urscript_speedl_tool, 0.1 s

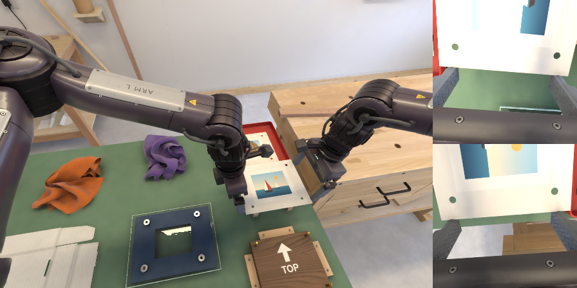R 258 524 302, -16 99 -3, -17 0 99, 110. L 54 523 267, 16 99 3, 17 0 -99, 110. Base. Head 2 50. Camera 602, 0 77 64, 100 0 0

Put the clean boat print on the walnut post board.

speedl(in_tool([0.000, 0.000, 0.000, 0.00, 0.00, 0.00]), a=5) # right
rq_move(0) # right
speedl(in_tool([0.000, 0.000, 0.000, 0.00, 0.00, 0.00]), a=5) # left
rq_move(0) # left
set_base([-0.020, -0.005, 0.00])
set_head([0.00, 0.00])
